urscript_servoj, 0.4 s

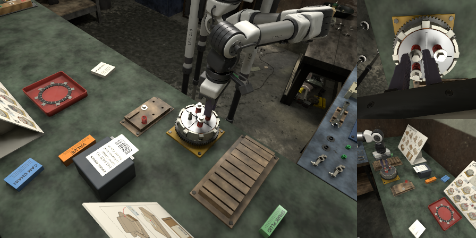R joints -69 111 80 106 67 93 -121, 690 93 118, 0 0 -100, 99 -15 0, 21. Torso joints 543. Base. Camera 1192 152 610, -64 -20 -74, -36 93 7
servoj([-1.2016, 1.9349, 1.3943, 1.8540, 1.1713, 1.6246, -2.1122])
rq_move(207)
set_torso([0.543])
set_base([0.000, 0.000, 0.0000])

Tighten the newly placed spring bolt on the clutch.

servoj([-1.1953, 1.9237, 1.3906, 1.8482, 1.1765, 1.6404, -2.3490])
rq_move(255)
